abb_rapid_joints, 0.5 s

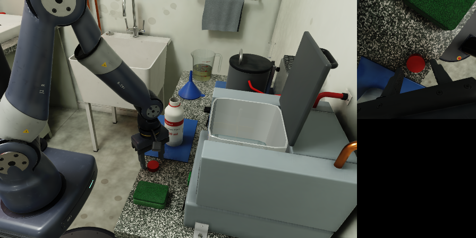R joints -38 33 112 -2 34 -98, 337 211 31, 2 -1 -100, -68 -73 -1, 59. Torso joints 569. Camera 523 -347 646, -14 79 -60, 98 20 3
MoveAbsJ [-37.9,33.1,111.6,-1.9,34.3,-97.8], vmax, fine, tool0;
g_MoveTo 58.5;
Set_torso [569.5];

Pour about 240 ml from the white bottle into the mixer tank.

MoveAbsJ [-58.0,28.2,115.6,-27.6,39.0,-61.3], vmax, fine, tool0;
g_MoveTo 97.3;
